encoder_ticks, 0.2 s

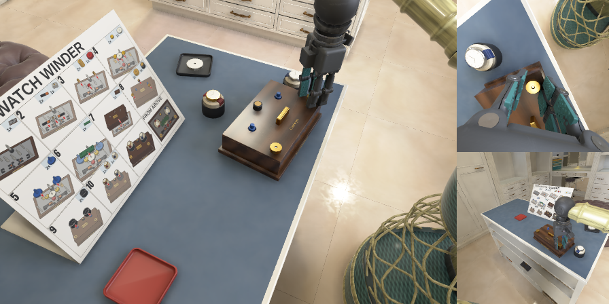R joints 115 52 88 122 113 97 -130, 573 -168 84, 0 1 -100, -36 93 1, 33. Torso joints 406. Base. Camera 768 517 653, 0 -65 -76, -100 -4 3
3359,2637,3053,3433,3335,3149,572,33,406,0,0,2048

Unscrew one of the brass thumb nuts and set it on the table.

3388,2636,3020,3432,3343,3131,853,33,406,0,0,2048
